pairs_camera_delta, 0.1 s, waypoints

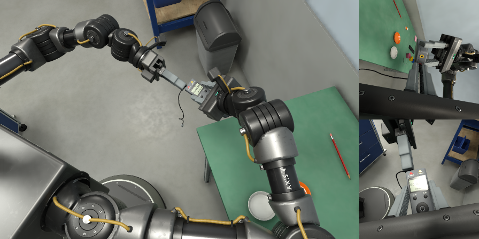R 59 -81 760, -48 -26 84, 58 -81 8, 39. L 5 -101 769, 81 58 -6, -1 -10 -100, 6. Camera 965, -7 -43 -90

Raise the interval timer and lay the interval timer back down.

R: position x=-3 y=-2 z=+0 rotation rx=+0.4 ry=-0.5 rz=-0.1 grip=-9 | L: position x=-1 y=-1 z=+0 rotation rx=+0.6 ry=-0.7 rz=+0.1 grip=-6
